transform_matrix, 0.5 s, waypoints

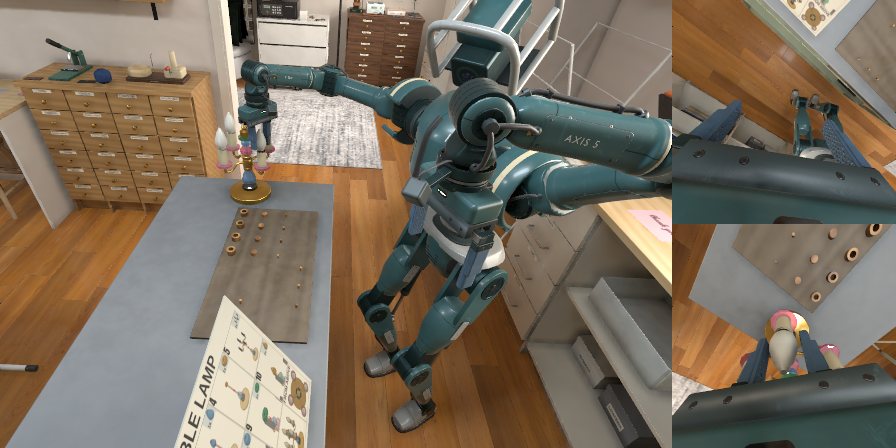R 450 -402 230, 0 0 -100, 90 45 1, 41. L 370 348 402, 0 0 -100, 0 -100 0, 110. Base. Camera 688 653 763, -34 -71 -62, -92 40 5
right matrix: -0.446 0.895 0.004 0.450 0.895 0.446 0.004 -0.402 0.002 0.006 -1.000 0.230; gripper: 0.041
left matrix: 1.000 0.001 0.001 0.370 0.001 -1.000 0.000 0.348 0.001 0.000 -1.000 0.402; gripper: 0.110
base: 0.000 0.000 0.000

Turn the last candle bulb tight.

right matrix: -0.394 0.919 0.004 0.450 0.919 0.394 0.004 -0.402 0.002 0.005 -1.000 0.230; gripper: 0.001
